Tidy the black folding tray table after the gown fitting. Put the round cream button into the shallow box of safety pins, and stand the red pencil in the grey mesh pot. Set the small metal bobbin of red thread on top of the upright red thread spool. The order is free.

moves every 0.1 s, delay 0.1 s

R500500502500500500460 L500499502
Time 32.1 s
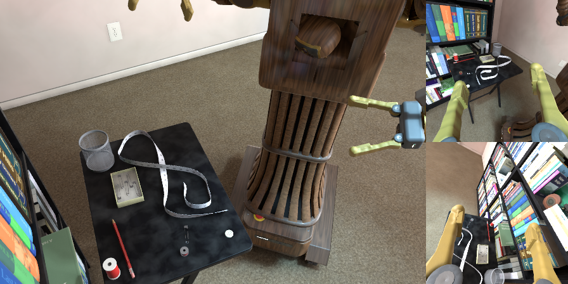C546 R470580423505538407405473484100e446606533 L567623385405523522512461591100e610544413

R501503497500500500460
R503510488500500500460
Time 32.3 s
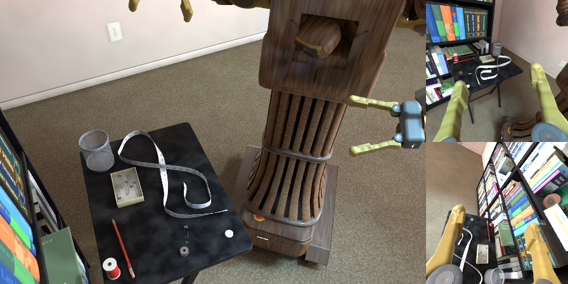C546 R470581423505538407405473484083e446606533 L567623385405523522512461591100e610544413

R507522476502499500460
R511533466504499499477
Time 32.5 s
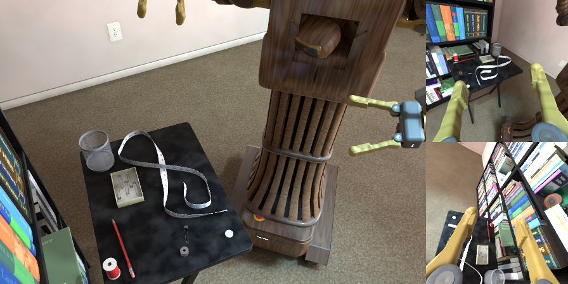C546 R470583420505538408405473484043e446604532 L567623385405523522512461591100e610544413

R514543460507498499500
R517549457509498498500
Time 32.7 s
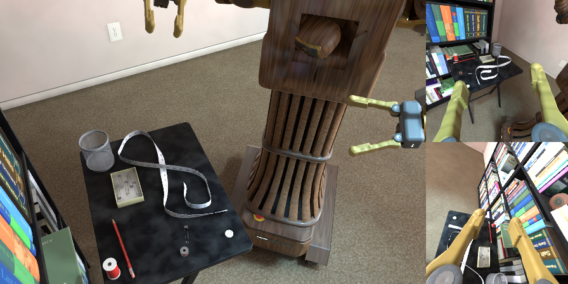C546 R472590413506541409405474482040e444600529 L567623385405523522511461591100e610544413

R519552457510498498500
R521554458510498498500
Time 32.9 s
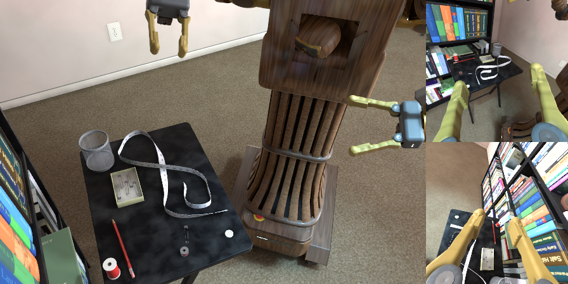C546 R475599405507546412405476480040e443594523 L567623385405523522511461591100e610544413

R523556460511497498500
R525557461511497498500
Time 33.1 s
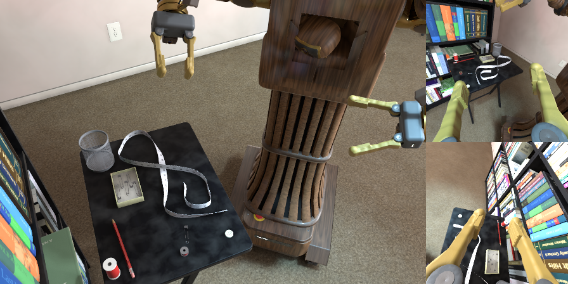C546 R479608398509551415405478477040e442588516 L567623385405523522511461591100e610544413

R526558463512497498500
R528559465512497498500
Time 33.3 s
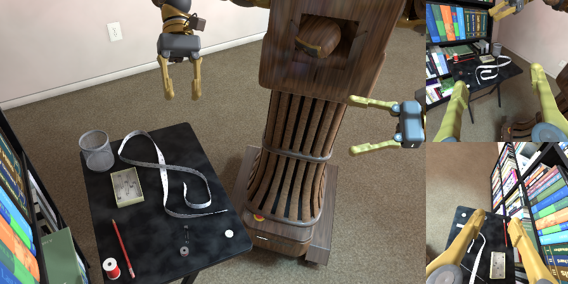C546 R483617391511557418405481474040e442583506 L567623385405523522511461591100e610544413

R529559467512497497500
R530560469512497497500e514493423
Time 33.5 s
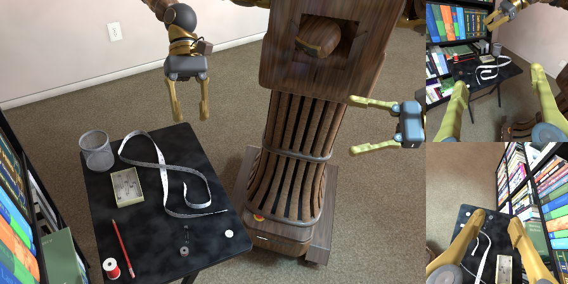C546 R487627386513562423406484471040e443579496 L567623385405523522511461591100e610544413

R531561471512497497500e518501423
R532562473513497498500e522507424
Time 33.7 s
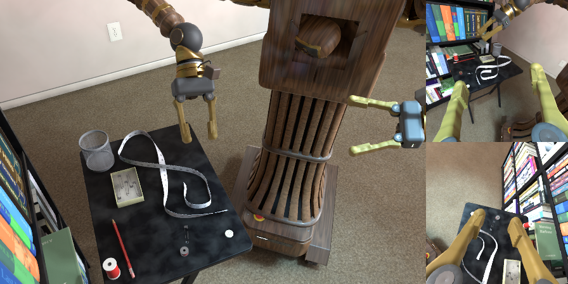C546 R492637380515567428406488469040e445579485 L567623385405523522511461591100e610543413

R532563476513497498500
R531564480513497498500
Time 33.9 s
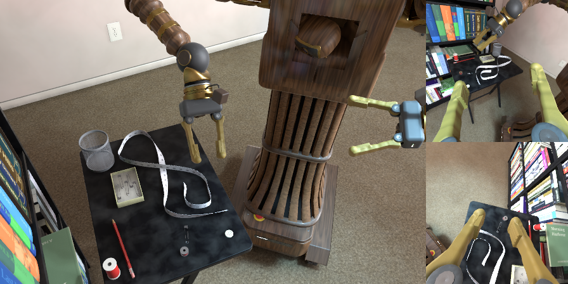C546 R497647376517572433406491466040e448580474 L567623385405523522511461591100e610543413

R527566482512497498500
R523567483511498498500
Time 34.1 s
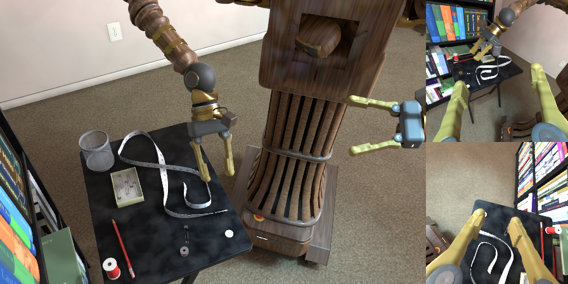C546 R501658372519577439407495464040e452582465 L567623385405523522511461591100e610543413

R518565486509498498500
R513560490507499498500
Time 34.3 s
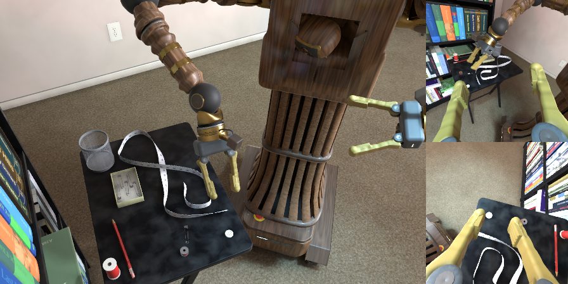C546 R505669369521580444407498463040e457586458 L567623385405523522511461591100e610543413

R508551495504499499500
R505540499
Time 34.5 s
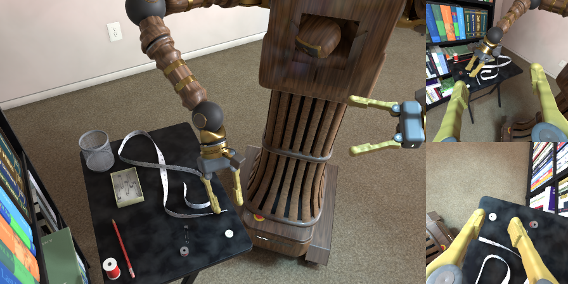C546 R506678368522582447408500462040e460591453 L567623385405523522511461591100e610543413

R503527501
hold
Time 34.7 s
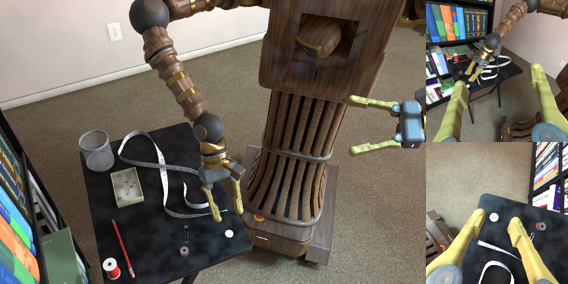C546 R506684367522582447408500462040e461594451 L567623385405523522511461591100e610543413

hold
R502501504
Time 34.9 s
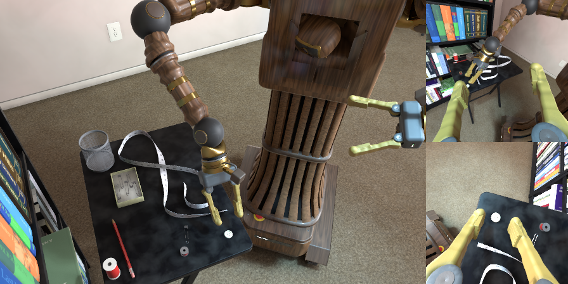C546 R506685367522582447408500462040e461595451 L567623385405523522512461591100e610543413

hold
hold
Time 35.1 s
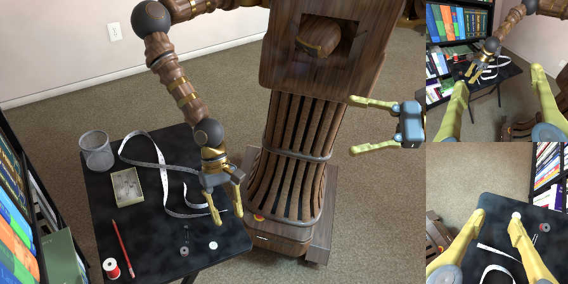C546 R506685367522582447408500462040e461596451 L567623385405523522512461591100e610544413

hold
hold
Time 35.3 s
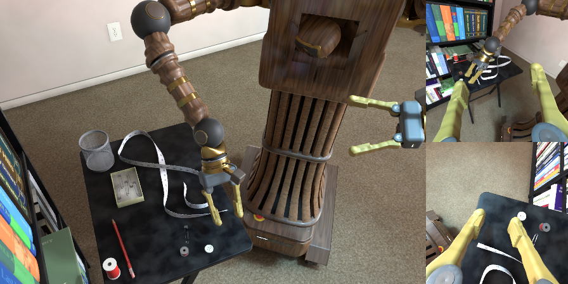C546 R506685367522582447408500462040e461596451 L567623385405523522512461591100e610544413

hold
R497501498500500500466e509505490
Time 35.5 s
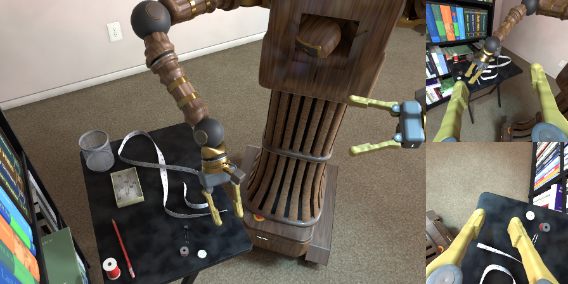C546 R506685367522582447408500462040e461596451 L567623385405523522512461591100e610544413

R491501491e511504488
R484502482499500500500e514507485
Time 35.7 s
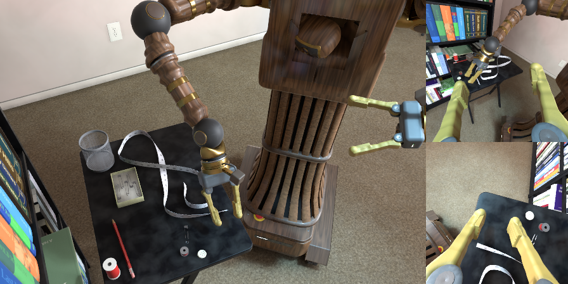C546 R505685365522582447408500462023e461596451 L567623385405523522512461591100e610544413

R479503476e515513485
R476506472498500500500e515524486
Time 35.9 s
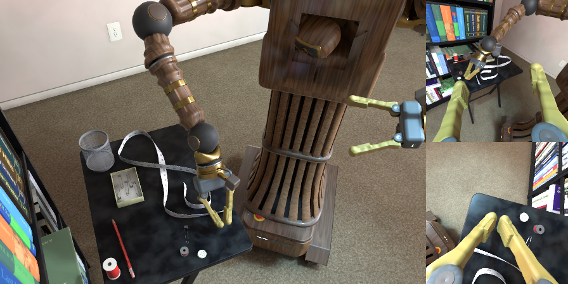C546 R501686361523582447408500462003e463596449 L567623385405523522512461591100e610544413

R475511472498501500500
R480516477498501500500
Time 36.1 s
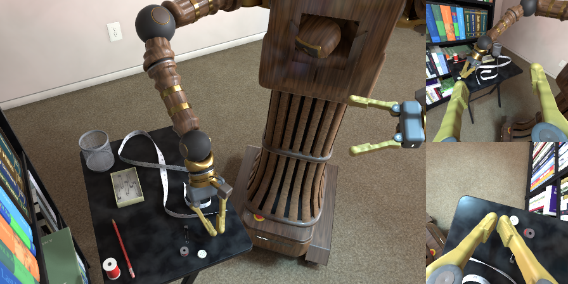C546 R497688355523581446408500462003e465599447 L567623385405523522511461591100e610544413

R485519484498501500500
R492519493
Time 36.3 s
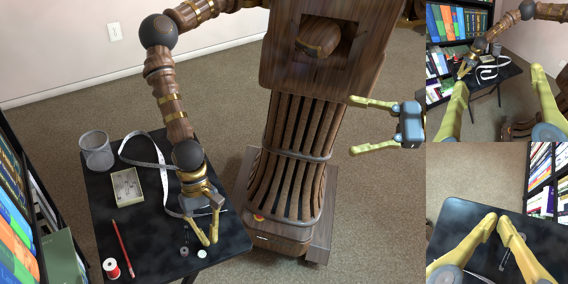C546 R494691351523581445408500462003e466604447 L567623385405523522511461591100e610544413

R496516499
R499512501
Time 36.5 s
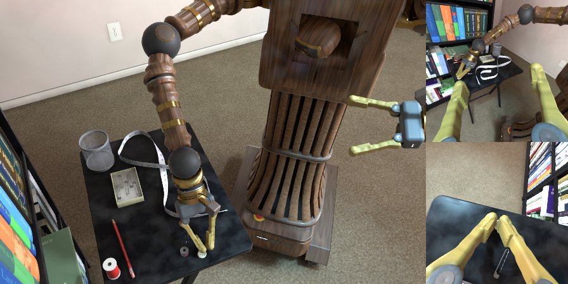C546 R492694350523580445407500462003e467608446 L567623385405523522511461591100e610544413

R501509502
R502505503
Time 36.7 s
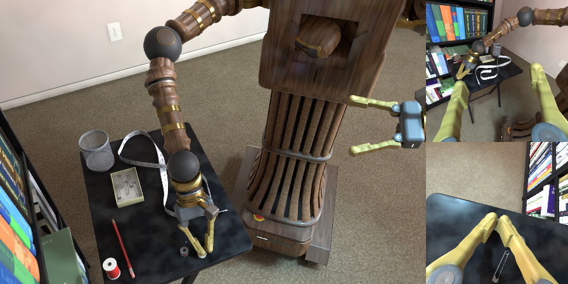C546 R492696350523580445407500462003e467610446 L567623385405523522512461591100e610544413

R502502503
R504500499
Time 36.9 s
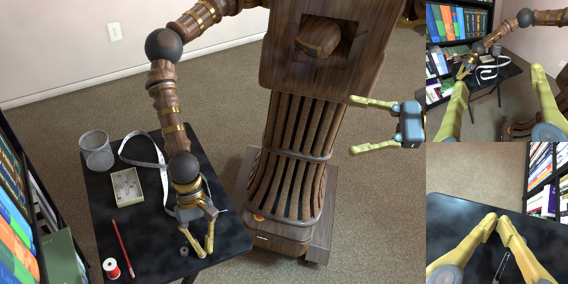C546 R492697350523580444407500462002e468611446 L567623385405523522512461591100e610544413

R506500495
R508500490
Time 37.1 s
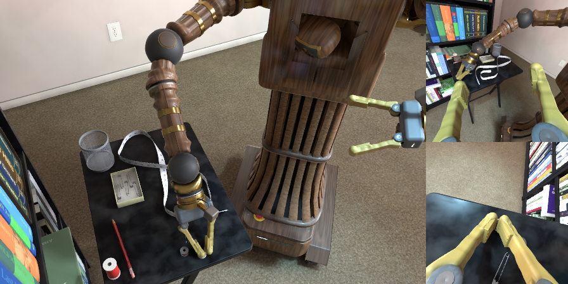C546 R492697349523580444407500462002e468611445 L567623385405523522512461591100e610544413

R510500487
R509500488
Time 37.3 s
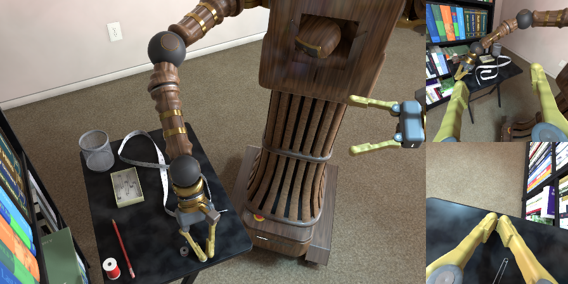C546 R493697346522580444407500462002e471613444 L567623385405523522512461591100e610544413

R509500491500500500500
hold
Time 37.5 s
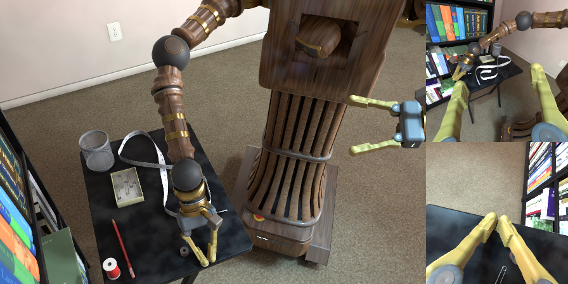C546 R494697344522580444407500462002e473614443 L567623385405523522512461591100e610544413

R505499501
R503495503
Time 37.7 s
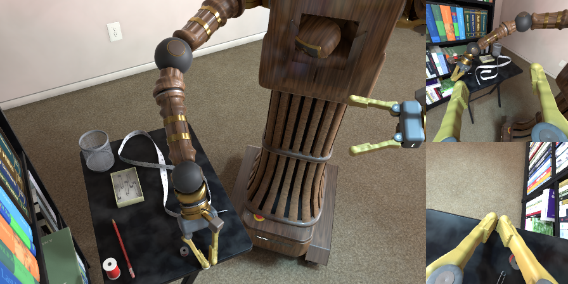C546 R495697343523580444407500462002e474615442 L567623385405523522512461591100e610544413

R503491503
R503490503
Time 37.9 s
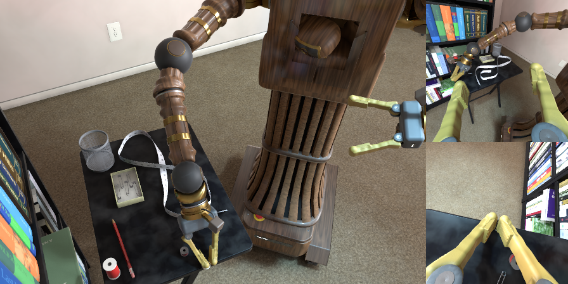C546 R495697343523580445407500462003e473614442 L567623385405523522512461591100e610544413

R502490503499500501532
hold
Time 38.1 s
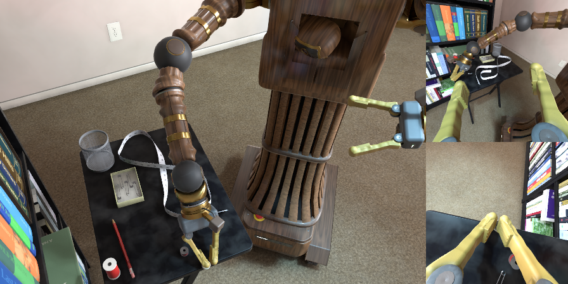C546 R495695343523580445407500462008e473613442 L567623385405523522512461591100e610544413

R502495503
hold
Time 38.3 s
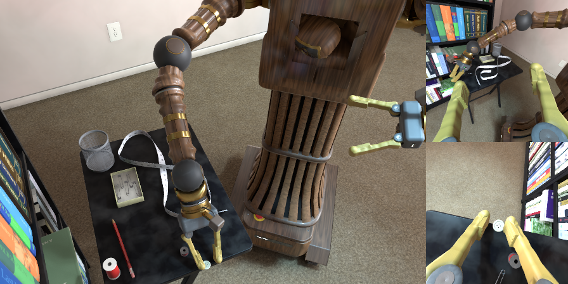C546 R495695343523580444407500462035e473613442 L567623385405523522512461591100e610544413

hold
hold
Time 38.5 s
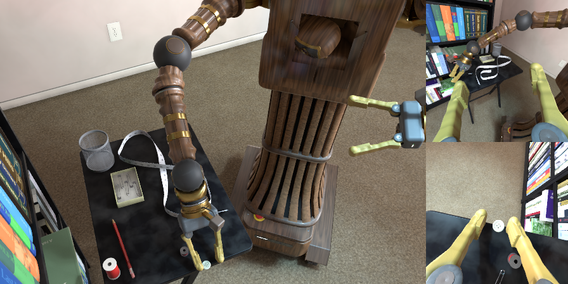C546 R495695343523580444407500462035e473613442 L567623385405523522512461591100e610544413

hold
hold
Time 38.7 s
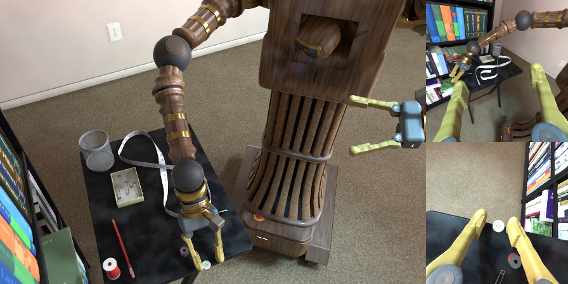C546 R495695343523580444407500462035e473613442 L567623385405523522512461591100e610544413

R502496504
R503495505
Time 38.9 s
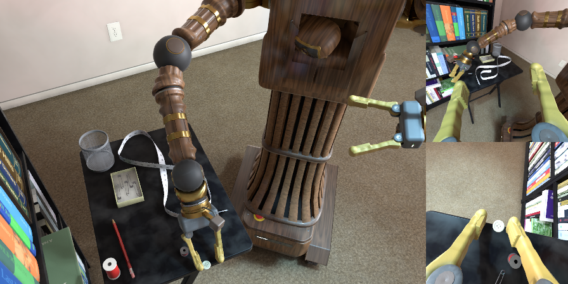C546 R495695343523580444407500462035e473613442 L567623385405523522512461591100e610544413

hold
hold
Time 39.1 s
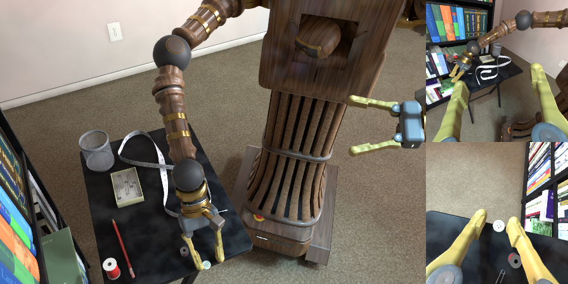C546 R495694343523580444407500462035e473612442 L567623385405523522512461591100e610544413

hold
hold
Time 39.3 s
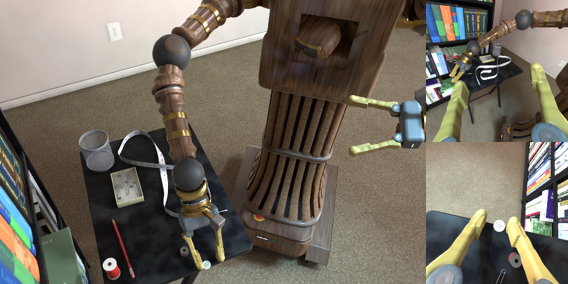C546 R495694343523580444407500462035e473612442 L567623385405523522512461591100e610544413

R501498498
R500501494
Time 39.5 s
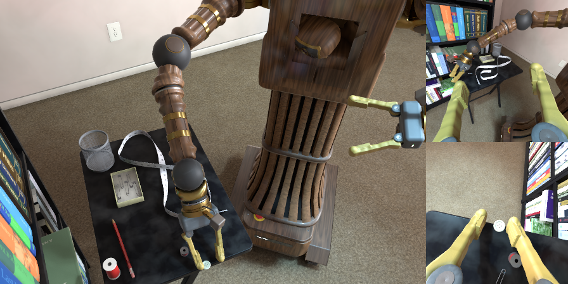C546 R495694343523580444407500462035e473613442 L567623385405523522512461591100e610544413

R500505492
R500509495501501500500
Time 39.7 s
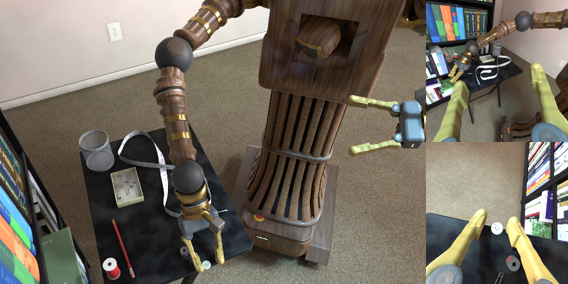C546 R495696341523580444407500462035e475615441 L567623385405523522512461591100e610544413

R501509499
R502509502
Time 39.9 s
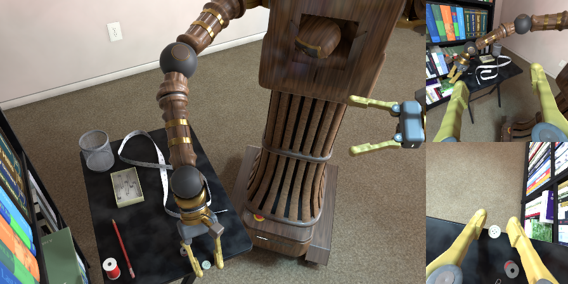C546 R494698339523580445407501463035e478618440 L567623385405523522512461591100e610544413

R502505504
hold
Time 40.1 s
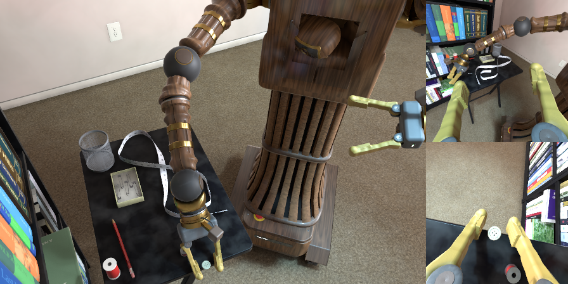C546 R494700339523581445407501463035e479620440 L567623385405523522512461591100e610544413

hold
hold
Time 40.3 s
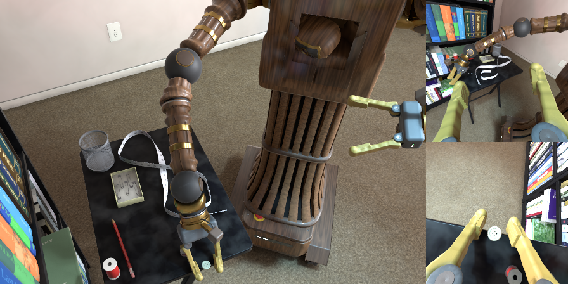C546 R494700339523580445407501463035e479620440 L567623385405523522512461591100e610544413

R502496505499500501473
hold
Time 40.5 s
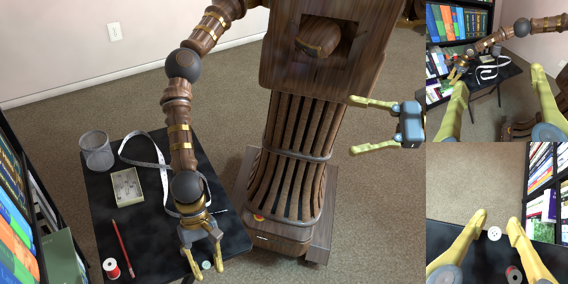C546 R494700339523580445407501463033e479620440 L567623385405523522512461591100e610544413

hold
hold
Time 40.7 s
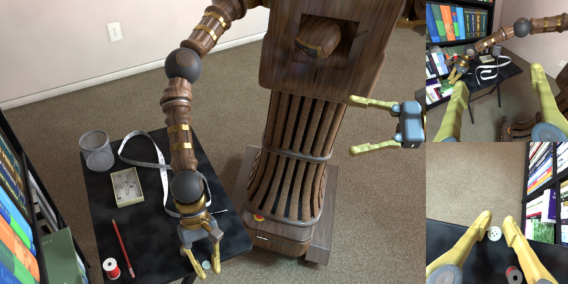C546 R494700339523580445407500463014e479620440 L567623385405523522512461591100e610544413

R502495505
hold
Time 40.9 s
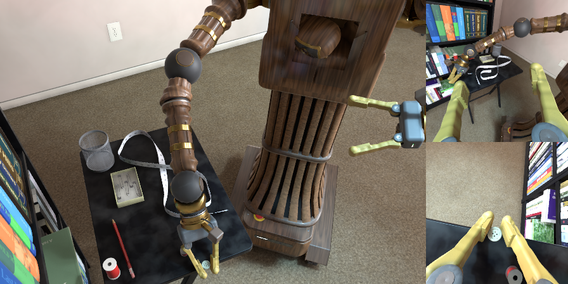C546 R494700339523580445407500463013e479620440 L567623385405523522512461591100e610544413

hold
hold
